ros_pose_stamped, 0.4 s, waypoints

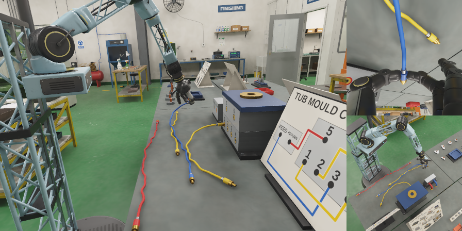R 760 355 91, 40 13 -91, -18 98 6, 10, tips 0 -19 156, 30 94 176, 0 14 159, -30 107 171. Camera 260 -1000 457, 26 92 -30, 96 -29 -5
pose: {position: {x: 0.7599, y: 0.3548, z: 0.0908}, orientation: {x: -0.084, y: 0.973, z: 0.050, w: 0.208}}
gripper: {position: 0.0096}
thumb: {thumb_x: 0.0000, thumb_y: -0.0188, thumb_z: 0.1560}
index: {index_x: 0.0303, index_y: 0.0940, index_z: 0.1761}
middle: {middle_x: 0.0000, middle_y: 0.0141, middle_z: 0.1593}
ring: {ring_x: -0.0303, ring_y: 0.1069, ring_z: 0.1711}

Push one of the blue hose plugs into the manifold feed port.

pose: {position: {x: 0.7922, y: 0.2910, z: 0.0801}, orientation: {x: 0.116, y: 0.977, z: 0.004, w: 0.180}}
gripper: {position: 0.0000}
thumb: {thumb_x: 0.0000, thumb_y: 0.0009, thumb_z: 0.1447}
index: {index_x: 0.0303, index_y: 0.0941, index_z: 0.1760}
middle: {middle_x: 0.0000, middle_y: -0.0182, middle_z: 0.1359}
ring: {ring_x: -0.0303, ring_y: 0.1079, ring_z: 0.1700}
